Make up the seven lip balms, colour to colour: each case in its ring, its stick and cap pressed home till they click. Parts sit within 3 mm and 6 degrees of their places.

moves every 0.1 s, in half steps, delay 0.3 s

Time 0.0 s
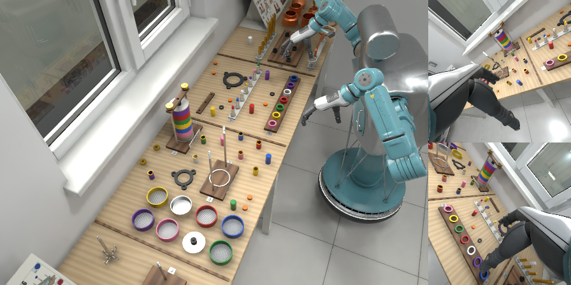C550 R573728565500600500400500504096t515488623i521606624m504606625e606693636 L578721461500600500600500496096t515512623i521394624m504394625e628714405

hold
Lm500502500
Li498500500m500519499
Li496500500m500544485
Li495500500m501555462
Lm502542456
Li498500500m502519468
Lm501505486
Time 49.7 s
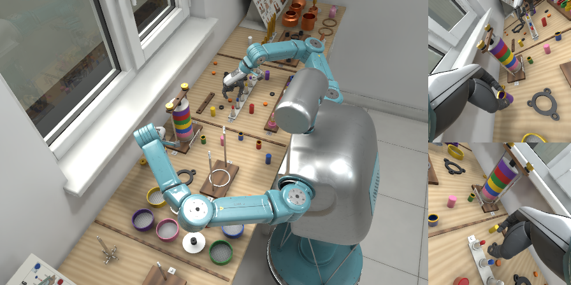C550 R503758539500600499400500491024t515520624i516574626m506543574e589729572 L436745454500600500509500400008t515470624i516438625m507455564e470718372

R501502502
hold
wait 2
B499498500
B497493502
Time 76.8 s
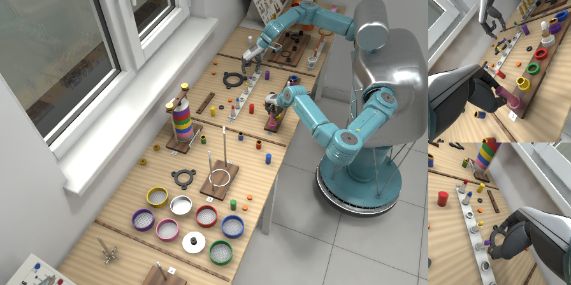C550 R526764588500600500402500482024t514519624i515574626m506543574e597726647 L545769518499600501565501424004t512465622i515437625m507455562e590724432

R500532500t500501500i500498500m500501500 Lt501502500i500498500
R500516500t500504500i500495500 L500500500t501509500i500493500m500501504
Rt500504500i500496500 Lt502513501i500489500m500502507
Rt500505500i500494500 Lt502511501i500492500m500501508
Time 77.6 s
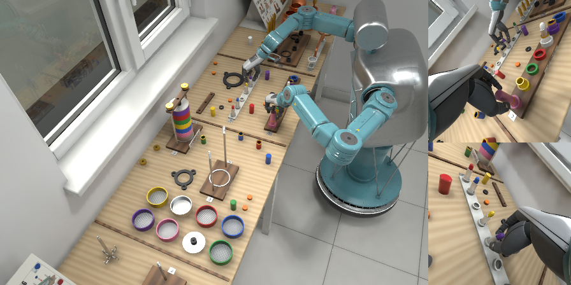C550 R526778588500600500402500483009t515529624i515563625m506544574e597734648 L545769518500600500564500423023t514479624i515425625m507457569e590724432

R500494500499506498500t501509497i502489496m500500497 L500494500
R500476500499522498500t501515495i502485494 L500478500
R511456499498534501500t501516495i502485494m500500497e495468489 L495462498m500500501
R538446494500538500500t501517494i503485494m500500497e499460494 L480452492
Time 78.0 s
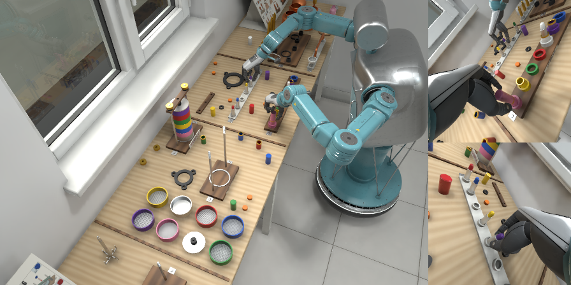C550 R526778588500600500402500483005t515532625i516559626m506544574e597734648 L545769518500600500564500423025t515481625i515425625m507457573e590724432

R567450491500540500500t501517495m500500497e504462498 L461460484
R589462486500540500500m500500497e504468500 L438486471
R603476486502540499500t501516495i502484494m500500497e503472496 L422510466
R609488485501538497500e498478492 L414524463
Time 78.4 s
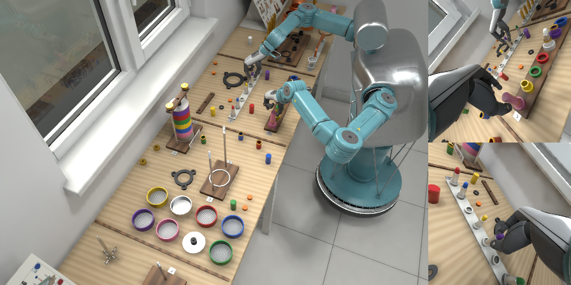C550 R529770588500600499400500503003t515533624i516558625m506544571e596728647 L544762517500600500564500423025t515481625i515425625m507457574e590722433

R613490483499538498500m500500497e499460485 L416526462498498501500
R613492483501540497500e501432470 L417526461
R605490485501540497500e505416462 L422522466
R586494488501540497500t502516495m500500497e506420454 L436520472
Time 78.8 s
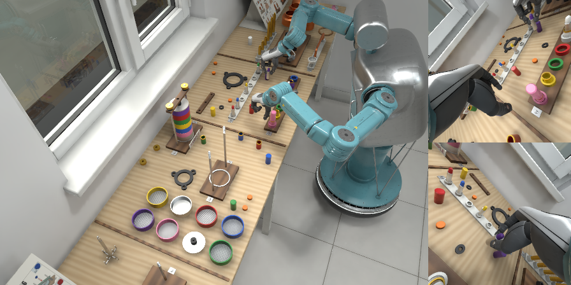C550 R550764585500600499405500532003t515533624i516558625m506544567e597722646 L528762511500600500564500423025t515481625i515425625m507457574e588723435

R560498494501534497500e507440461 L454514481
R531498495501520497500e504466478 L478504491
R511500499 L495502498
hold
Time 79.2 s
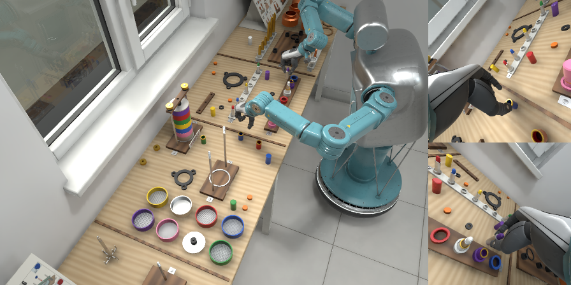C550 R571763581499600499418500558003t515533624i516558625m506544565e598707639 L512767503501600500565499424025t515481625i515425625m507457574e583725440

hold
hold
hold
R499502498
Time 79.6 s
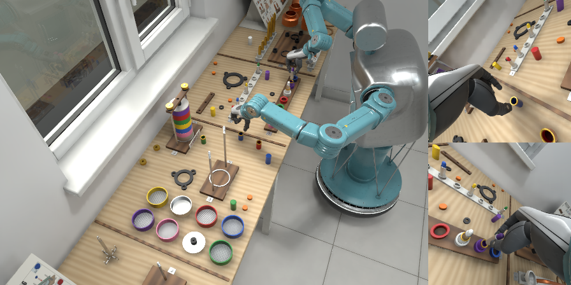C550 R575762581500600500424500565003t516533624i516558625m506545563e599703636 L509767502500600500565500424025t515481625i515425625m507457574e581726441

hold
hold
hold
R500512500e500498500
R498522501e500496496
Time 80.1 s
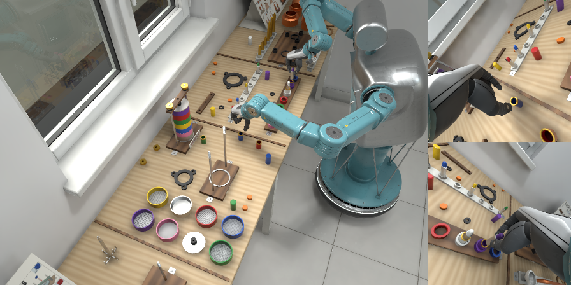C550 R575763581500600499424501565003t516533624i516558625m506544563e598703636 L510767502500600500565500424025t515481625i515425625m507457574e581726441

R498524501e501494497
R500520500e501494497
R500518500
R500514500
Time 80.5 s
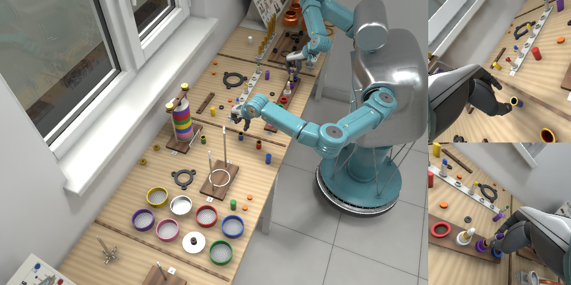C550 R575765581500600500424501564003t516533624i516558625m506544563e598703636 L510767502500600500565500424025t515481625i515425625m507457574e582726441

hold
hold
hold
hold
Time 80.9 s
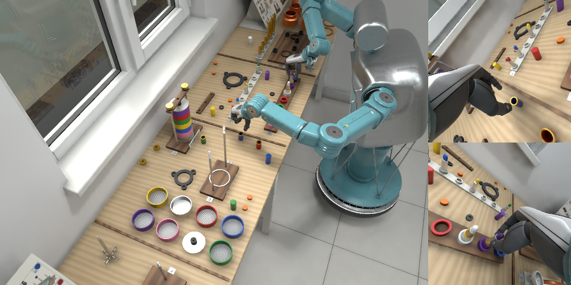C550 R575769581500600500424501564003t516533624i516558625m506544563e598703635 L510767502500600500565500424025t515481625i515425625m507457574e582726441

hold
hold
hold
R501500502
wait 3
R500512500t503528488i506472487m500500501
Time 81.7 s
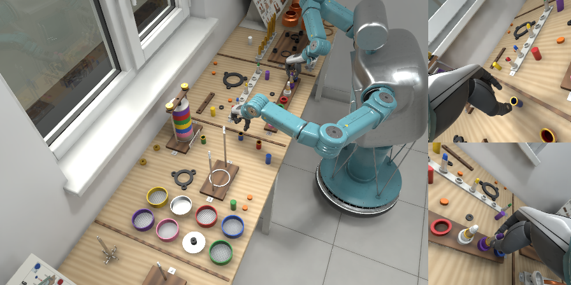C550 R575769581500600499424501564003t516533624i516558625m506544563e598703635 L510767502500600500565500424025t515481625i515425625m507457574e582726441

R500524500t506543476i510459473
R500526500t507548469i511454466
R500522500t507548469
R500520500i511453465m500501499
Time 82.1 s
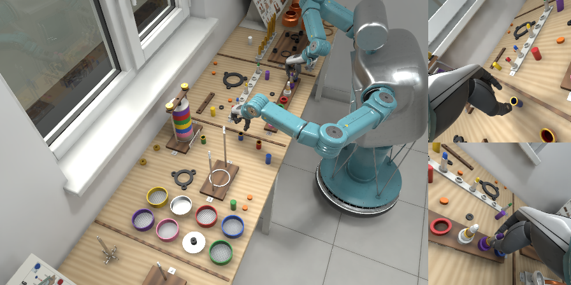C550 R575771581500600499424501565002t516533624i516558625m506544563e598703635 L510767502500600500565500424025t515481625i515425625m507457574e582726441

R498524501t507545471
R499528503t507545471
R499530503
hold
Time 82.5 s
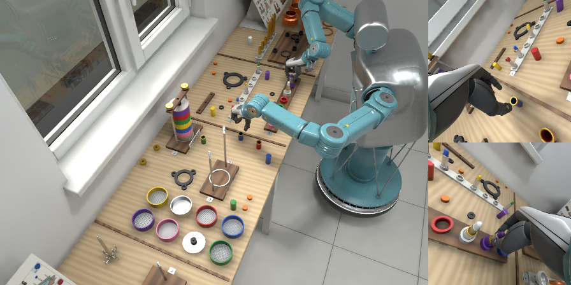C550 R575773581499600499423500564001t515536623i516559625m506545563e597705635 L510767502500600500565500424025t515481625i515425625m507457574e582726441

R497528504
hold
hold
R502512504t509535482i507461478 L496528502t500496500i500502500
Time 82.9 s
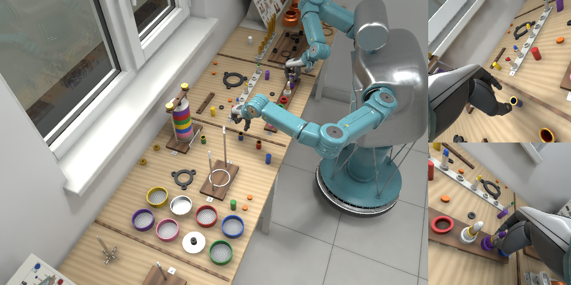C550 R574774581499600500424499565001t511537623i516559625m506545563e596706634 L510767502500600500565500424025t515481625i515425625m507457574e582726441

R502502504t503513496i502485495 L496554502500502500500t500497500
R501500502t500499500i500501500 L498564501t501492499i501507499m500500498
L502554499t500496500i500504500m499500500
Rt500500499i499503500 L502538499t500496500i500504500e500506500
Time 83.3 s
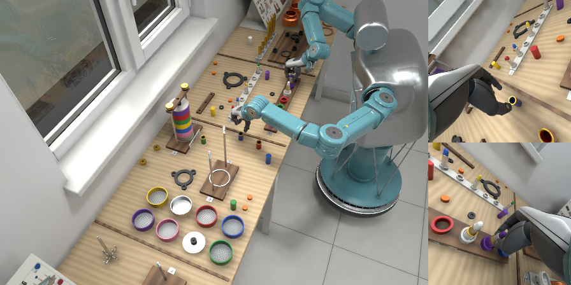C550 R574774581499600500424500565001t510536623i517558625m506545563e596706634 L510771502500600500565500424023t515479625i515426625m507457574e581727441

Rt501499499 L500522500t499497500
Rt501494500i499505500m500500502 Lt500496500i500504500
Rt504487501i500513500m500501504 Lt500496500m500499500
Rt504486502i499515500m500499505 Lt500496500i499504500
